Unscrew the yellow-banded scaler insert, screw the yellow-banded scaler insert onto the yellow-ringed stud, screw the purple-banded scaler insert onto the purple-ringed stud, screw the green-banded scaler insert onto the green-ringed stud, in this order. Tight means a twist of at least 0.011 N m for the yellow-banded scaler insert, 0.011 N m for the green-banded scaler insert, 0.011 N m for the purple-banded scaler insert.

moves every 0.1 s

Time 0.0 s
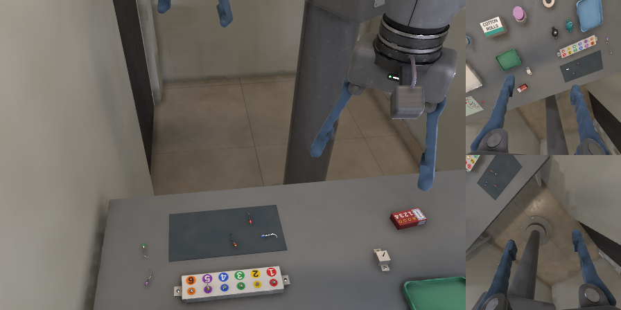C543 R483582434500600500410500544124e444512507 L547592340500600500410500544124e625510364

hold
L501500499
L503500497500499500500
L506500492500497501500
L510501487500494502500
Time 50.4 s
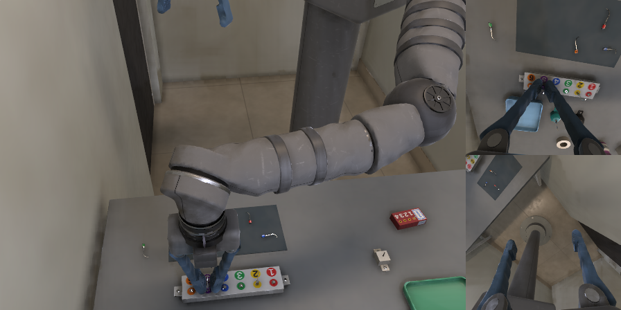C543 R483582434500600500410500544124e444512507 L491654332500600499599500510006e569586362

L496500494
L499500480
L503500479
L505499488
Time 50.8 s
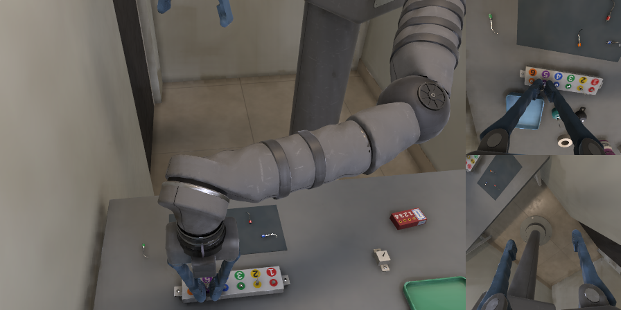C543 R483582434500600500410500544124e444512507 L491654327500600500599500510006e567586363

L503499507
L501500520
L497501521
L495501511
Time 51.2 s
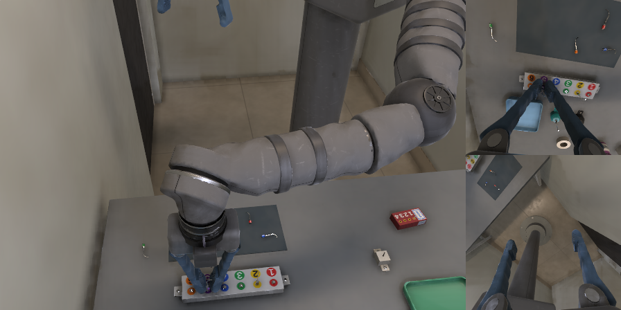C543 R483582434500600500410500544124e444512507 L491653332500600500599501510006e569586362

L497501493
L499500480
L503500480
L505499489
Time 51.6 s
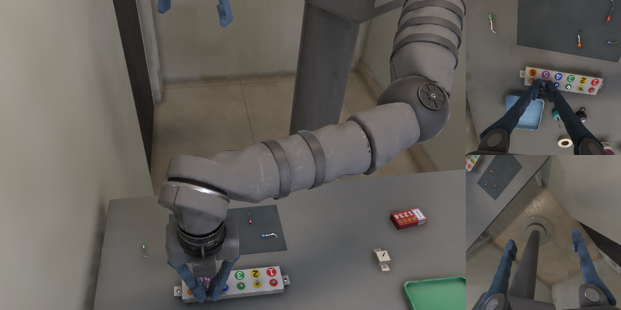C543 R483582434500600500410500544124e444512507 L491654327500600500599500510006e567586363

L503499507
L501500520
L497500520
L495501511
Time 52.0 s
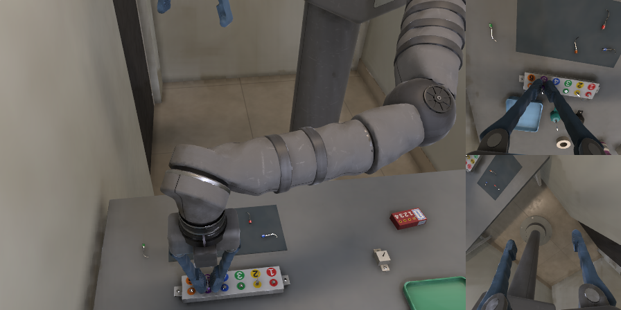C543 R483582434500600500410500544124e444512507 L491653332500600500599500510006e569586362

L496501493
L499500480
L503500479
L505499487
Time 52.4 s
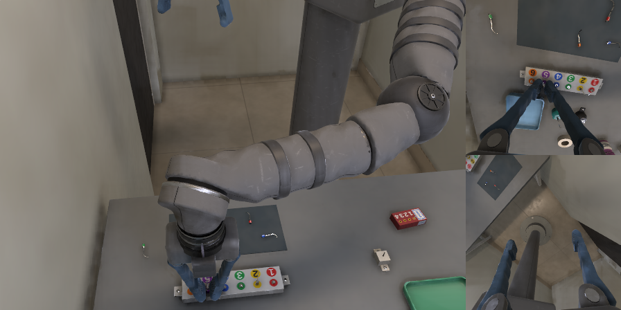C543 R483582434500600500410500544124e444512507 L491654327500600500599500510006e567586363

L503499507
L501500520
L497501520
L495501511
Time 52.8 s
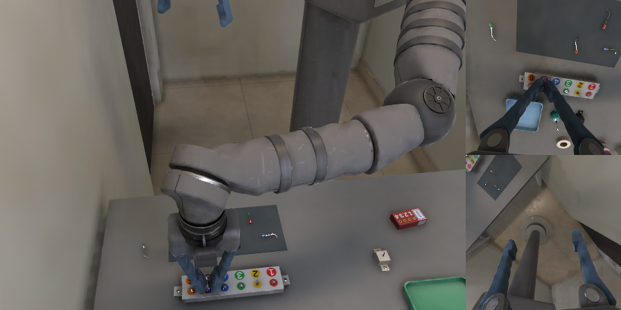C543 R483582434500600500410500544124e444512507 L491653332499600499599501510006e569587362

L497501494
L499500480
L503499479
L505499488
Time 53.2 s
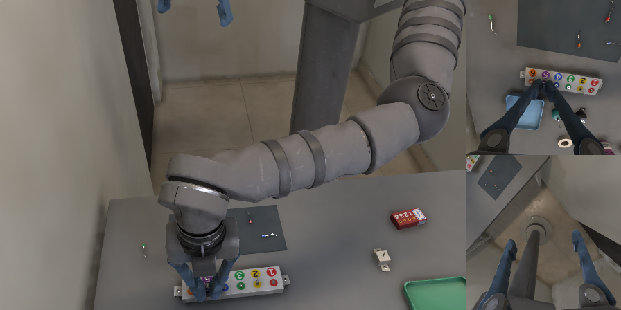C543 R483582434500600500410500544124e444512507 L491654328500600500599500510006e567586363

L503499506
L501500520
L497500521
L495501512
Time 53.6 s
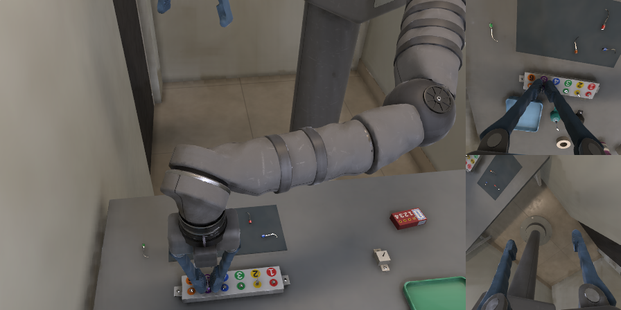C543 R483582434500600500410500544124e444512507 L491653332500600500599500510006e569587362

L497501500
L500500491
L502500489
hold
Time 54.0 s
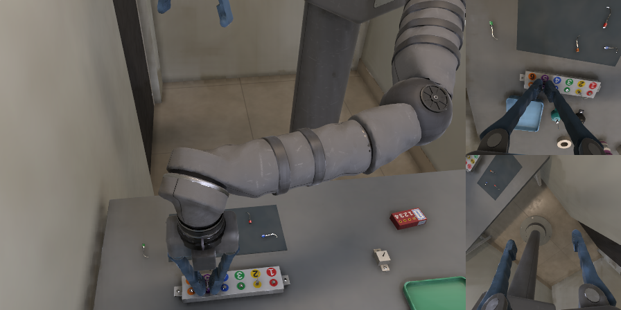C543 R483582434500600500410500544124e444512507 L491654330500600500599500510006e568586362

hold
hold
hold
L500500500500492500500
L500500500500485500494
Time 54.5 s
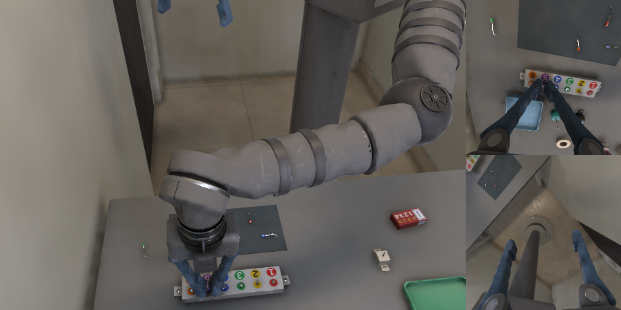C543 R483582434500600500410500544124e444512507 L491654330500600500599500514006e568586362

L500500500500485500500
hold
hold
hold
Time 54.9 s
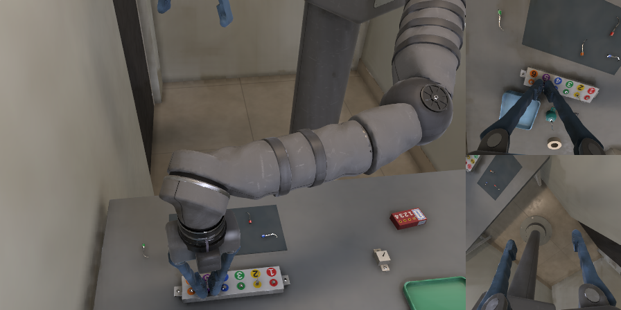C543 R483582434500600500410500544124e444512507 L491654330500600500597500525003e568586362

hold
L500500500500501500500
L500500500500508500500
L500500500500516500500
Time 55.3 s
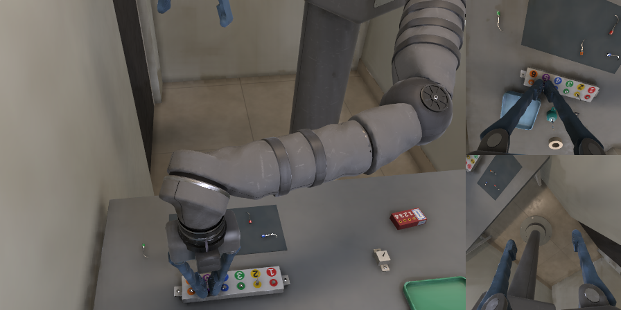C543 R483582434500600500410500544124e444512507 L491654330500600500598500521003e568586362

L500500500500522500500
L500500500500525500500
L500500500500526500500
L500500500500527500500
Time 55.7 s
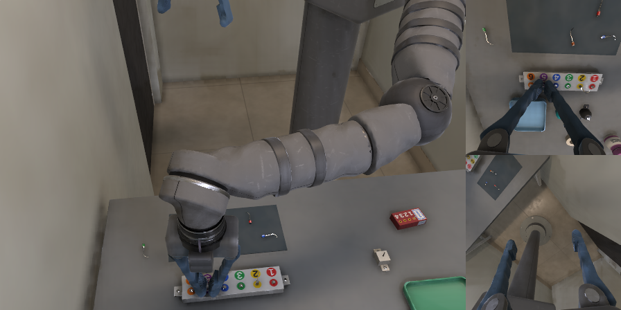C543 R483582434500600500410500544124e444512507 L491654330500600500600500493003e568586363

L500500500500527500500e500498499
L500500500500527500500
L500500500500526500500
L500500500500524500510
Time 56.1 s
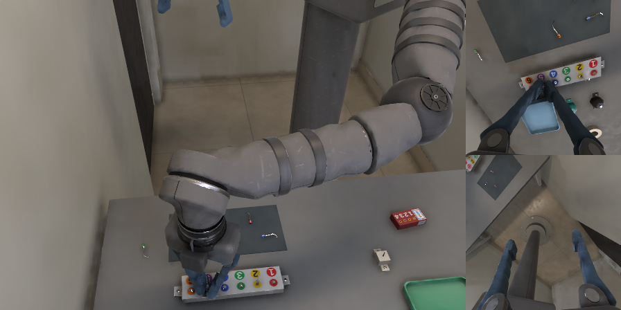C543 R483582434500600500410500544124e444512507 L491653330500600500593500464003e568586362

L500500500500521500508
L500500500500518500500
L500500500500512500500
hold
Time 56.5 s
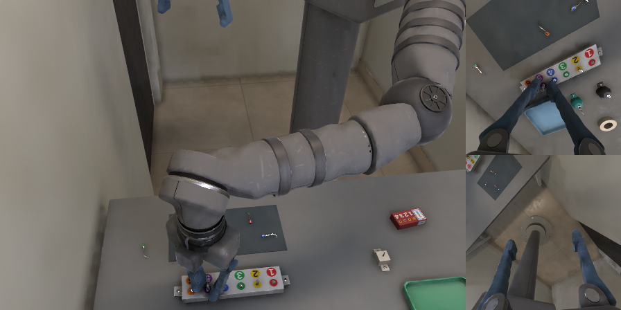C543 R483582434500600500410500544124e444512507 L491653330500600500585500447014e568586362

hold
L500500500500501500500
hold
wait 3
L500497500500500500510
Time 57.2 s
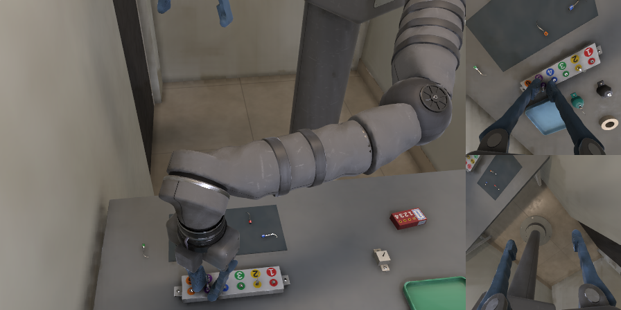C543 R483582434500600500410500544124e444512507 L491653330500600500584500446014e568586362

L500494500
L500487500
L498481502500499500500
L491473509500494500500
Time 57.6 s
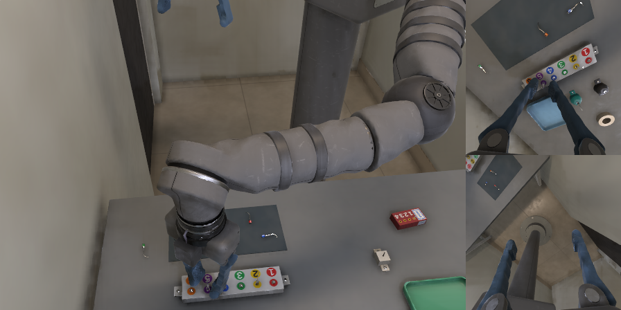C543 R483582434500600500410500544124e444512507 L490649330500600500585500447024e568585362

L481470519500488500500
L469480531500477500500
L460496541500467500490
L454510546500459500500
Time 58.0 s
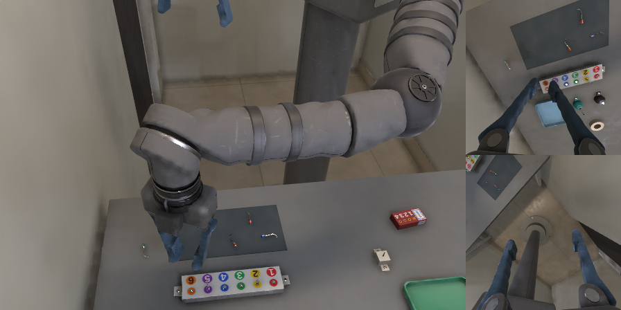C543 R483582434500600500410500544124e444512507 L481644340500600500596500471024e563582363

L453517547500457499500
L456518544500459500500
L460517540500465500500
L470514531500476500500
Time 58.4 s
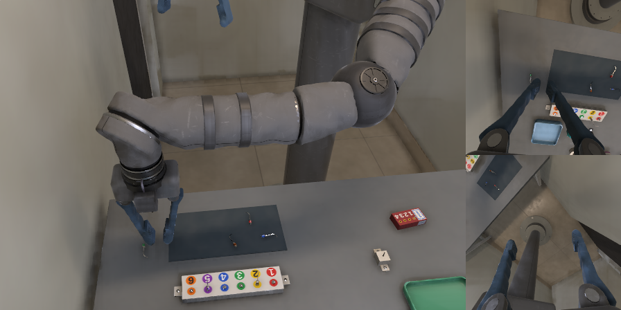C543 R483582434500600500410500544124e444512507 L467649354501600500599500514014e550584370

L478510522500486500500
L488506512
hold
hold
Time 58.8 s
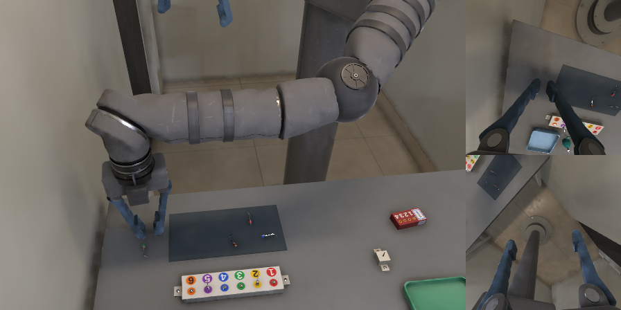C543 R483582434500600500410500544124e444512507 L463651358501600500597499522014e544584374

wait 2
L500500500
L501502497
L502506492500499500500
L502510489
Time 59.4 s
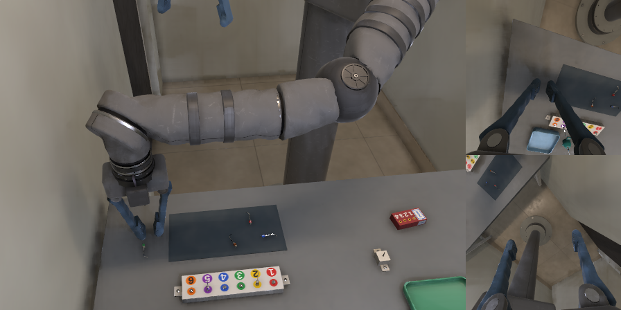C543 R483582434500600500410500544124e444512507 L463652357500600500597500522014e544585374

L502512490
L502512493
L501509496500500501500
L500506498
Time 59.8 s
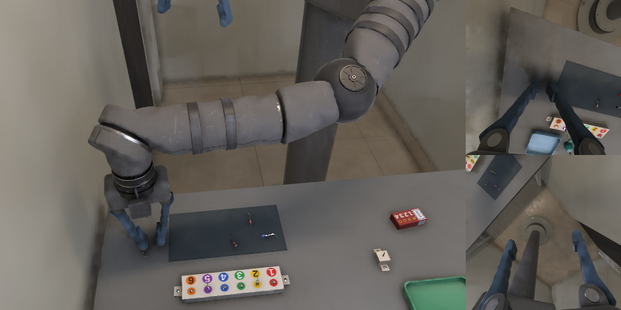C543 R483582434500600500410500544124e444512507 L463656355500600500597500523014e544585375

L498502499
L497501499
L496501499
L496501499
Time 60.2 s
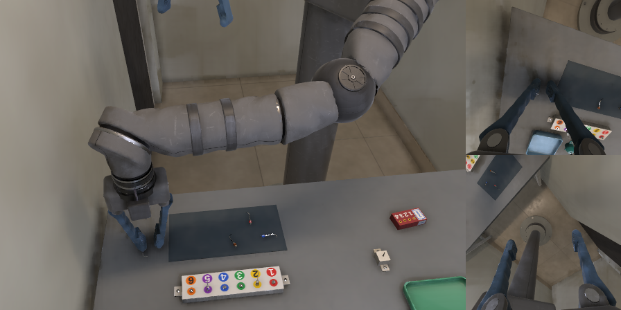C543 R483582434500600500410500544124e444512507 L462656354500600500597500523014e543585375

L497501499
L498499499
L499497499
L497495497
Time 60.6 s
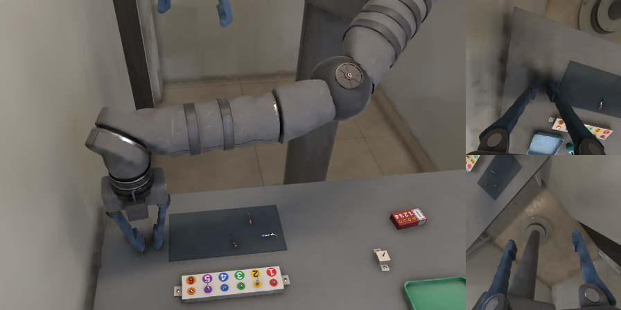C543 R483582434500600500410500544124e444512507 L462656354500600500597500523014e542585376

L493494492
L492496485
L496498479
L500500480
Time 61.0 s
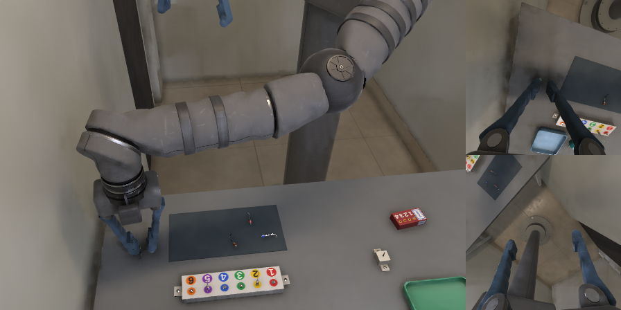C543 R483582434500600500410500544124e444512507 L460654350500600500597500523014e539582377

L501501486
hold
hold
hold
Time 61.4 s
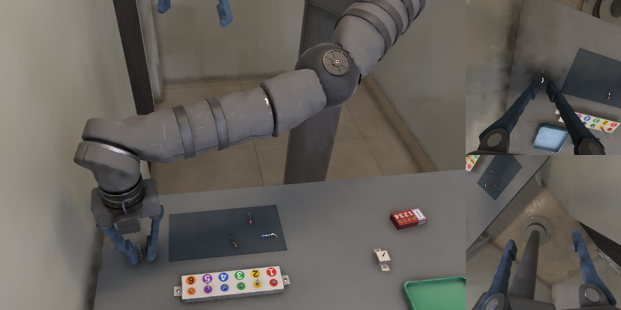C543 R483582434500600500410500544124e444512507 L460655347500600500597500523014e537581378

hold
L500501508500499500500
L500502516500498500500
L500503520500497500500
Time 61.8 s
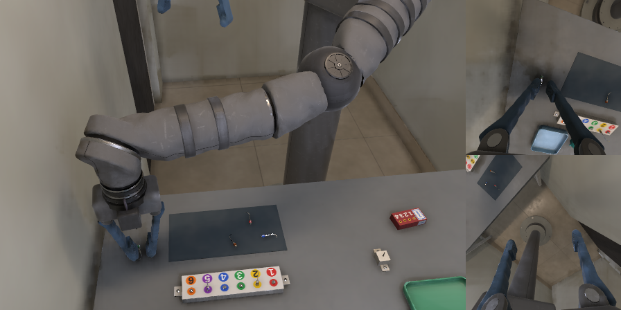C543 R483582434500600500410500544124e444512507 L460655350500600500597500524014e538582377

L501504518500497500500
L501504512
L501504506
hold
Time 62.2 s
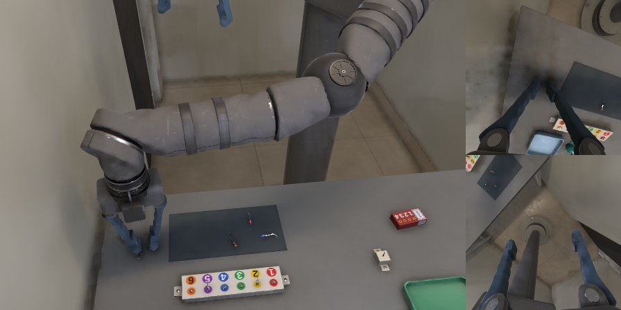C543 R483582434500600500410500544124e444512507 L460656353500600500596500526014e540584377

L501502501
L503501502
L504501502
hold
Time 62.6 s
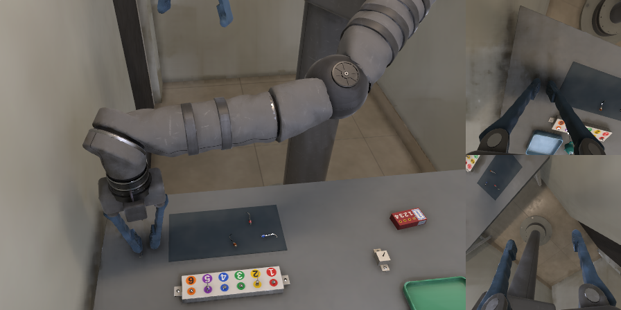C543 R483582434500600500410500544124e444512507 L461656354499600500596501526014e541585376

L502500501
L501498501
L500496499
L495495493
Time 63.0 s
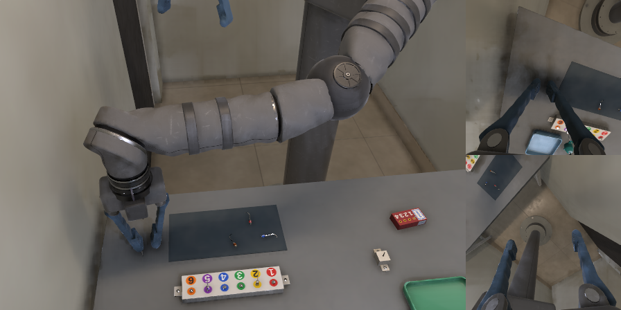C543 R483582434500600500410500544124e444512507 L461655354500600500596500526014e542585376

L490495486
L493497481
L499499479
L504501484
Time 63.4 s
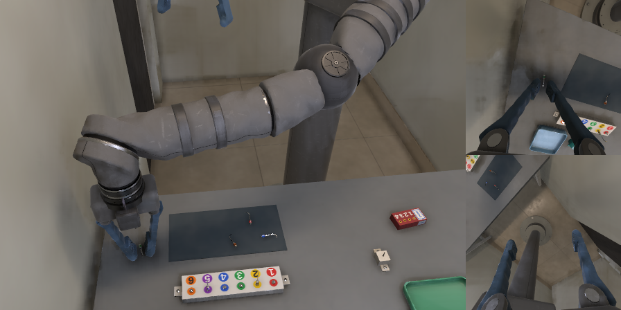C543 R483582434500600500410500544124e444512507 L460655348500600500596500526014e537581378

hold
L501500497
hold
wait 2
L500504500
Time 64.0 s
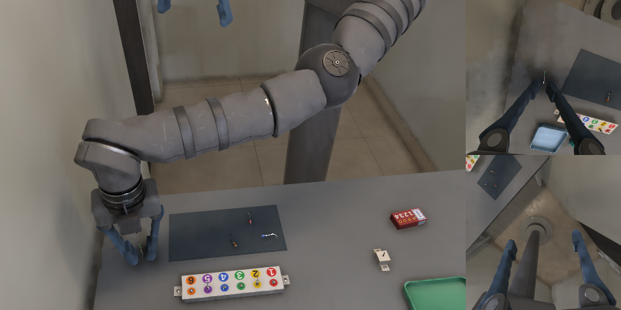C543 R483582434500600500410500544124e444512507 L460655346500600500596500526014e537581378

L500508500500501499500
L500509500
L499507500500501500500
L500504499
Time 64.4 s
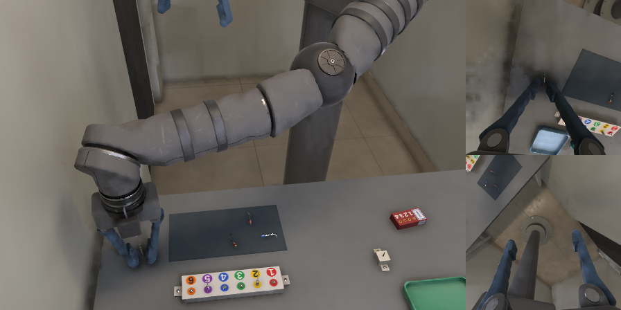C543 R483582434500600500410500544124e444512507 L460657346500600500597500525014e536581379

hold
L500502500500500500486
hold
hold
hold
